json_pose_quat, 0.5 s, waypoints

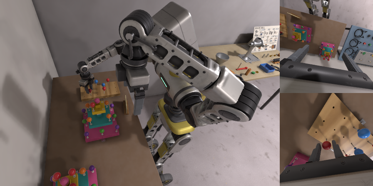R 485 -387 83, -6 5 -100, -63 -78 0, 36. L 345 209 606, 0 0 -100, 0 100 0, 110. Base. Camera 451 529 962, -27 -65 -71, -95 29 9
{"right": {"position": [0.485, -0.387, 0.083], "rotation": [0.014, -0.941, 0.335, 0.039], "gripper": 0.036}, "left": {"position": [0.345, 0.209, 0.606], "rotation": [0.000, 0.000, -1.000, 0.001], "gripper": 0.110}, "base": [0.000, 0.000, 0.000]}

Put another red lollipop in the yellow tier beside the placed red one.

{"right": {"position": [0.485, -0.387, 0.081], "rotation": [0.014, -0.942, 0.334, 0.037], "gripper": 0.023}}
